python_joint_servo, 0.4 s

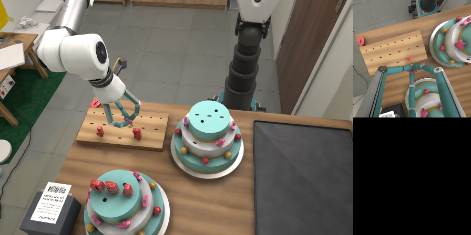R joints 106 45 -115 62 -68 90 141, 608 -326 994, -16 8 -98, 63 78 -4, 2, tips 0 -7 198, 4 1 198, -10 6 199. Torso joints 368. Base. Camera 1036 -24 1638, -58 -20 -79, -27 96 -4
arm.servo_j([1.857, 0.794, -2.012, 1.078, -1.184, 1.575, 2.469])
arm.gripper.move(0.002)
arm.move_thumb(0.000, -0.007, 0.198)
arm.move_index(0.004, 0.001, 0.198)
arm.move_middle(-0.010, 0.006, 0.199)
torso.move(0.368)
base.move(0.000, 0.000, 0.000)

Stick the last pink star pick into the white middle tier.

arm.servo_j([1.794, 0.458, -1.996, 0.775, -1.002, 1.715, 2.708])
arm.gripper.move(0.000)
arm.move_thumb(0.000, 0.000, 0.196)
arm.move_index(-0.006, -0.003, 0.194)
arm.move_middle(0.000, -0.001, 0.194)
